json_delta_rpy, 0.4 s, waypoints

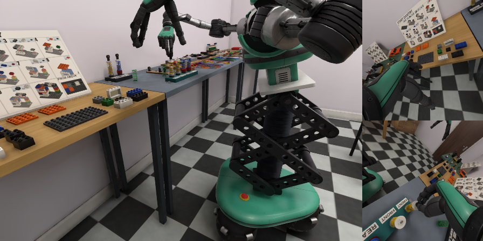R 517 -50 940, -2 2 -100, -13 99 2, 4, tips 15 37 124, 24 56 125, 6 56 125, -10 43 56, -22 42 51. L 362 432 1021, -1 -1 -100, -98 -19 1, 96, tips 15 12 123, 21 -106 124, 4 -106 125, -13 -107 122, -28 -104 102. Base. Camera 139 951 1042, 29 -87 -41, -95 -30 -3

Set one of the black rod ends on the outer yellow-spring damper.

{"right": {"position": {"x": 0.9, "y": -0.3, "z": -2.8}, "rotation": {"roll": -0.9, "pitch": 0.2, "yaw": -33.0}, "grip": 0.00, "thumb": {"thumb_x": 1.9, "thumb_y": 10.0, "thumb_z": -3.0}, "index": {"index_x": -1.0, "index_y": -5.9, "index_z": -1.9}, "middle": {"middle_x": -0.1, "middle_y": -4.9, "middle_z": -2.0}, "ring": {"ring_x": -0.3, "ring_y": -0.6, "ring_z": 0.1}, "little": {"little_x": 0.4, "little_y": 0.0, "little_z": 0.0}}, "left": {"position": {"x": 0.0, "y": -0.1, "z": 0.0}}}
